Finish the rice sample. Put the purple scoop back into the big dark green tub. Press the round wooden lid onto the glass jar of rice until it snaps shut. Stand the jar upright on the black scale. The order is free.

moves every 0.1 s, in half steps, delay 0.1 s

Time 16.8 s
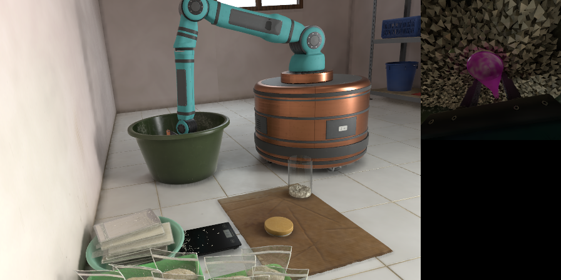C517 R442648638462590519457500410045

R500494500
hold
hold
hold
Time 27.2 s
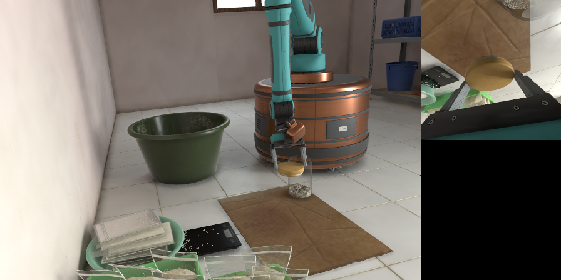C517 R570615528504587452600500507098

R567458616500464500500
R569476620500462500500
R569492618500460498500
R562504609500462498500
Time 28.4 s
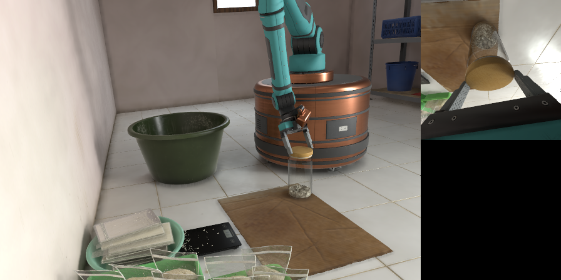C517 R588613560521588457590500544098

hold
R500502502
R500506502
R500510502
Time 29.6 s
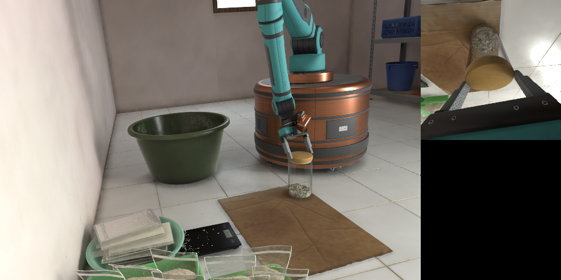C517 R588619561521588457590500544098

R500508500
hold
hold
R500502500
R500500500500500500512
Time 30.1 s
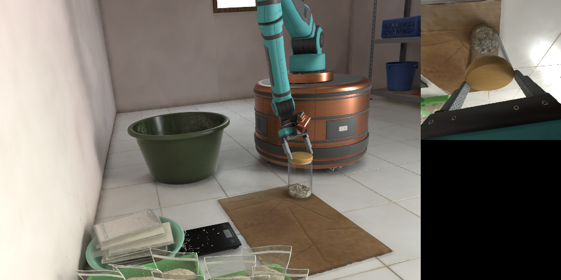C517 R588619561522587457590499544098

hold
hold
hold
R500500500
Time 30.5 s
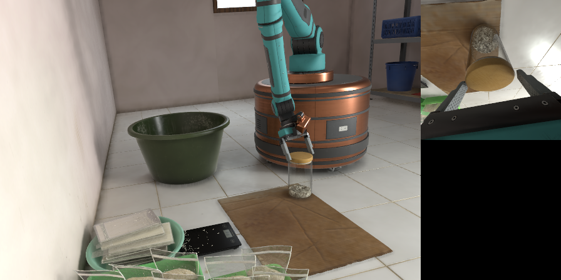C517 R588620561522587457590499544110

R500516502
R500536502
R500552502
R500554502
R500544502
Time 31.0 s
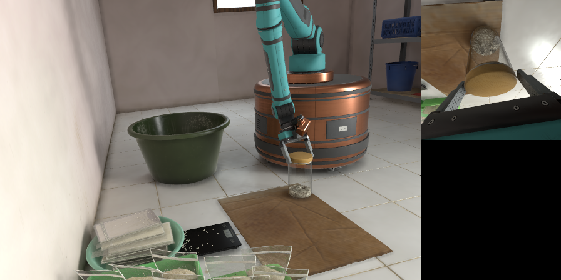C517 R588624561522587457590499544110

R498530502
hold
hold
hold
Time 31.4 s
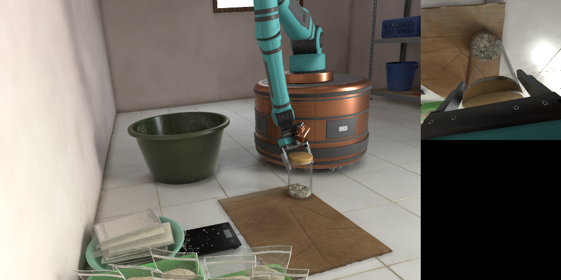C517 R588631561522587457590499544110

R500498500500500500460
R500498500500500500460
R500498500500500500460
R500498500500500500490
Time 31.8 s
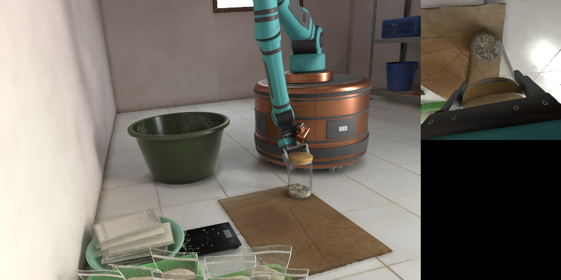C517 R588631561522587457590499544097

R500498500500500500490
R502498500500500500490
hold
hold
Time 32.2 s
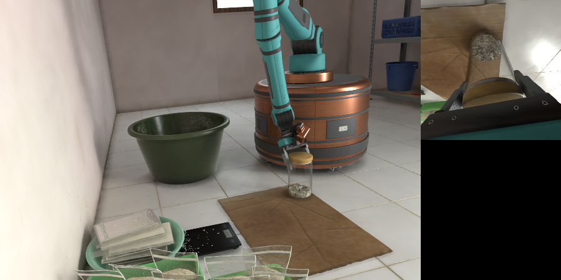C517 R588631561522587457590499544097

hold
hold
hold
R494476497500502500500
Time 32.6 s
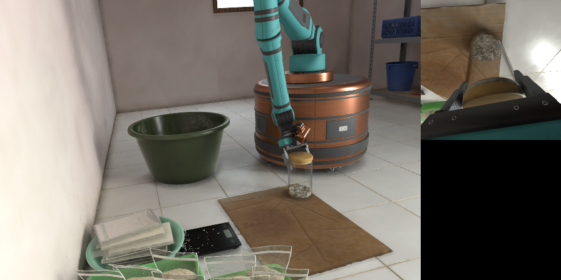C517 R588631561522587457590499544097

R483454488500506500500
R457434468498516500500
R429428446498526500500
R403436429498534500500
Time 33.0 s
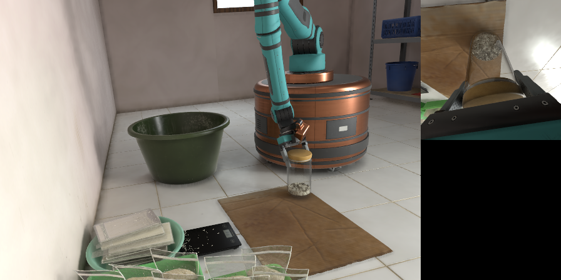C517 R584625558520588456592499539097

R390448418498538500500
R384462414498540500500
R381472413498540500500
R381480413498540502500
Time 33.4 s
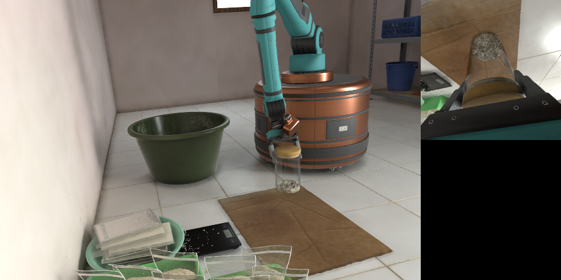C517 R569618547512588453597499522097

R386486414498538502500
R388492416498536502500
R390494418498534500500
R388494418498534500500
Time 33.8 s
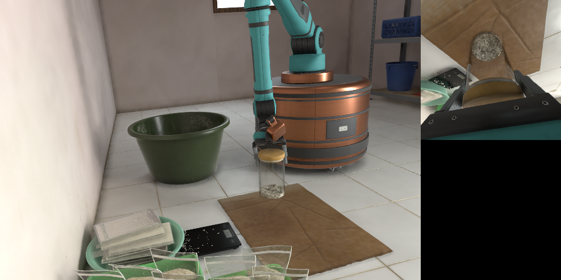C517 R550616533501588452600500501097

R388492418500534500500
R388492418500534500500
R390492420498532500500
R390494420498532502500
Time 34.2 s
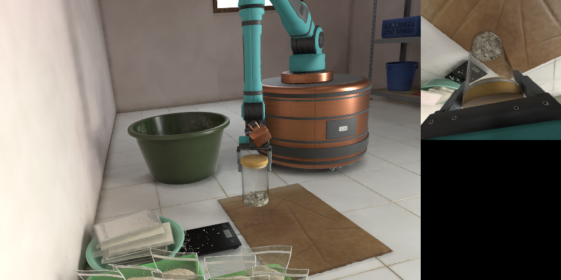C517 R532616519492588453598499482097

R390494420498530502500
R390496418500530502500
R390496418498530500500
R388502418498530500500
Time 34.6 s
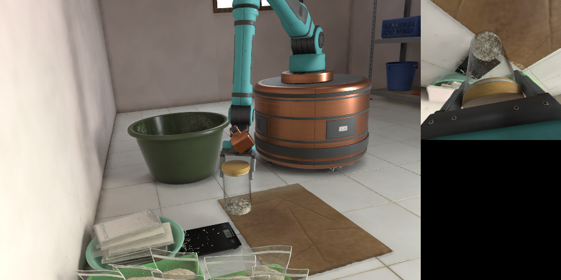C517 R514616506483588455594500465097

R388512418498532500500
R390524420498530502500
R399534425498528502500
R418536439498522502500
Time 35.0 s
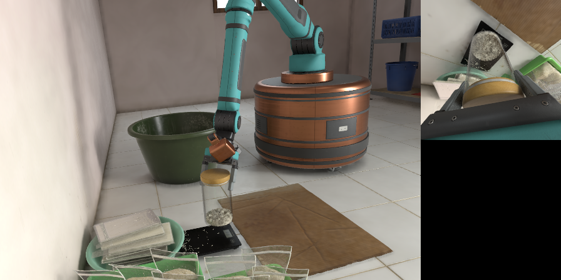C517 R496618492476588459586499449097

R442532455498516500500
R468518475
R485506487
hold
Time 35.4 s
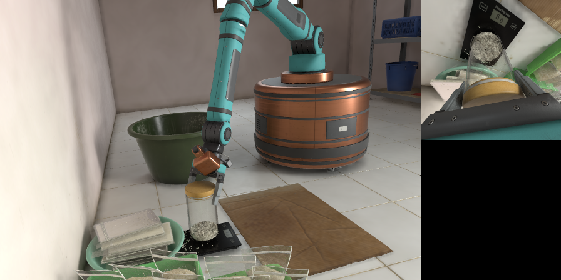C517 R484624484471587461580499440097

hold
hold
hold
hold
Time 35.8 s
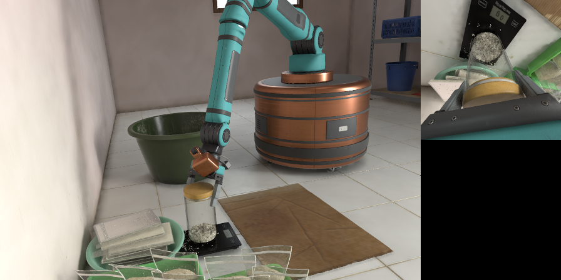C517 R484624483471587461580499440097

hold
R500496502
R500502502
R500506502
R502508500
R502506500
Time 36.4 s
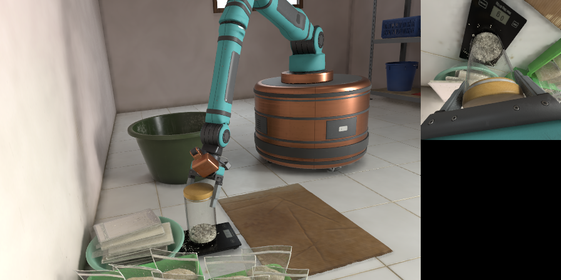C517 R484626483471587461580499440097

R500506500
R500506500
R500508502
R502494500
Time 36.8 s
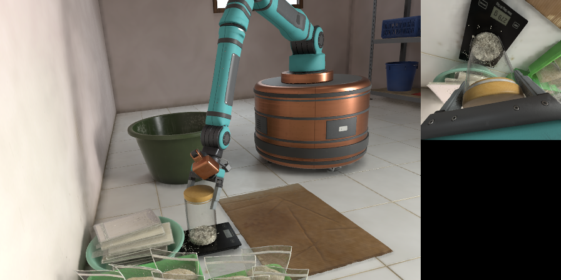C517 R484627483471587461580499440097

hold
hold
hold
hold
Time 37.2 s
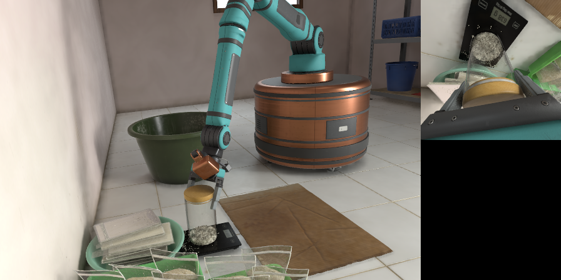C517 R484627483471587461580499440097

R500494502
hold
R500496502
hold
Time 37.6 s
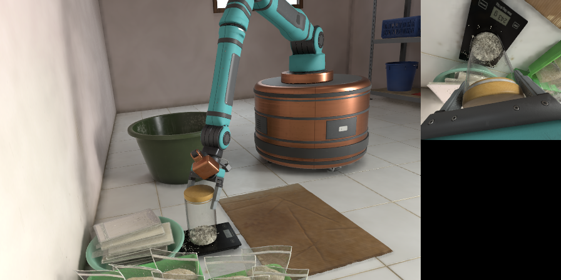C517 R484627483471587461580499440097

hold
R500500500500500500512
hold
hold
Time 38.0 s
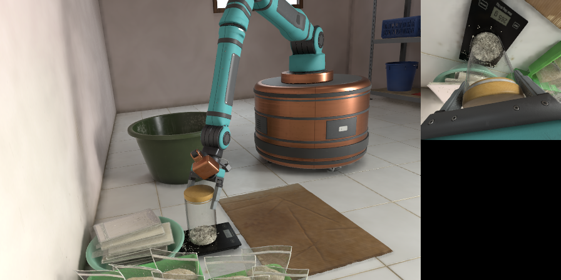C517 R484627483471587461580499440099

R500498500
R502488504
R509470511
R518442524
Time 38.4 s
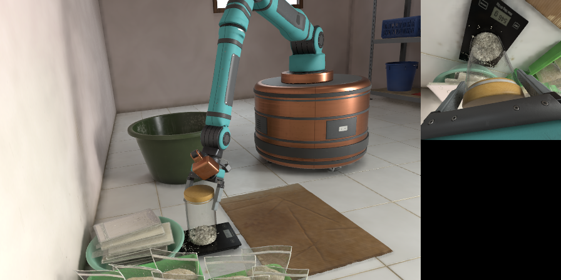C517 R484627483471587461580499440109

R527414536
R532394545
R534382547
R534378547
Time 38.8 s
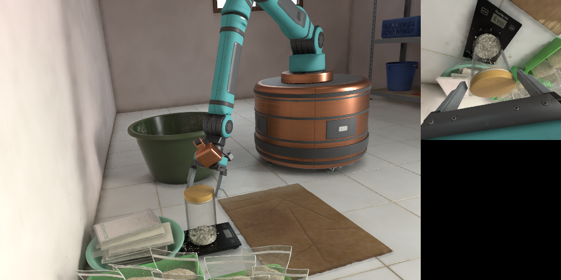C517 R487616488471587461580499440109

R534380543
R530392537
R523412530
R514440521
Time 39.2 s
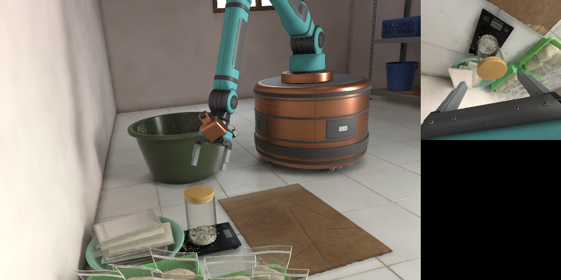C517 R493597496471587460580499440109

R507466511
hold
hold
hold
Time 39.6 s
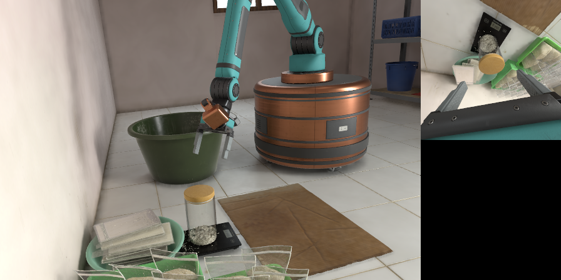C517 R494589498471587461580499440109

hold
hold
hold
hold
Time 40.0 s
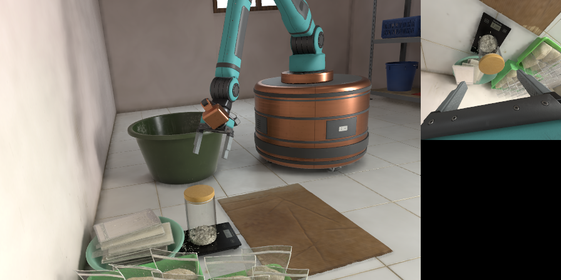C517 R494589498471587461580499440109

hold
hold
hold
hold
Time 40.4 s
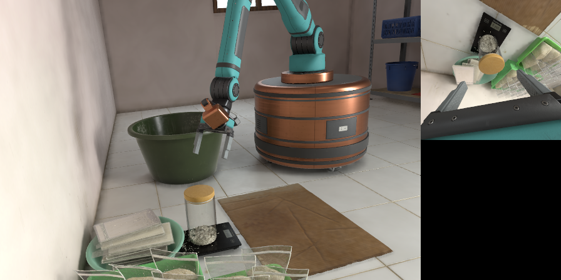C517 R494589498471587461580499440109

hold
hold
hold
hold
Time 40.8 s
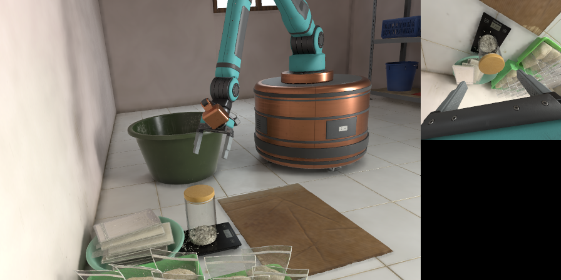C517 R494589498471587461580499440109

hold
hold
hold
hold
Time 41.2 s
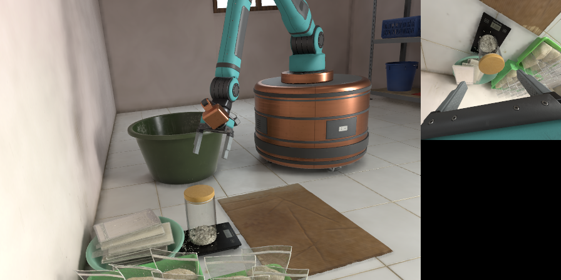C517 R494589498471587461580499440109

done
